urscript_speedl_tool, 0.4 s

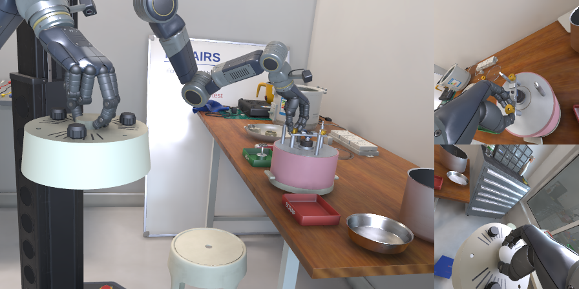R -189 154 631, 0 100 0, 89 0 -45, 32, tips 14 23 124, 23 70 125, 6 71 125, -10 43 56, -22 42 51. L 259 272 1200, 0 100 0, -77 0 -64, 17, tips 16 -30 124, 24 -63 125, 6 -63 125, -10 -43 56, -22 -41 51. Base. Camera 460, 2 28 96, 100 -9 0

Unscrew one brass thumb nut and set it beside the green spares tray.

speedl(in_tool([0.000, -0.001, 0.000, 0.00, 0.00, 0.00]), a=5) # right
rq_move(211) # right
set_thumb([0.000, 0.000, 0.000]) # right
set_index([0.000, 0.000, 0.000]) # right
set_middle([0.000, 0.000, 0.000]) # right
set_ring([0.000, 0.000, 0.000]) # right
set_little([0.000, 0.000, 0.000]) # right
speedl(in_tool([0.000, 0.000, -0.014, -0.02, 0.00, 1.87]), a=5) # left
rq_move(205) # left
set_thumb([0.000, 0.000, 0.000]) # left
set_index([0.000, 0.000, 0.000]) # left
set_middle([0.000, -0.002, 0.000]) # left
set_ring([0.000, 0.000, 0.000]) # left
set_little([0.000, 0.000, 0.000]) # left
set_base([0.000, 0.000, 0.000])
